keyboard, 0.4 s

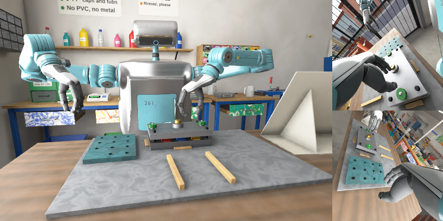R -303 101 559, 0 100 0, 87 0 -50, 34, tips 15 22 124, 23 71 125, 6 71 125. L 92 131 637, 0 100 0, 93 0 37, 38, tips 16 -20 124, 24 -73 126, 7 -73 125. Base. Camera 1136, 0 19 98, 100 0 0

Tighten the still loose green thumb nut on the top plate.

L> d33 f8 w6 q22 x1
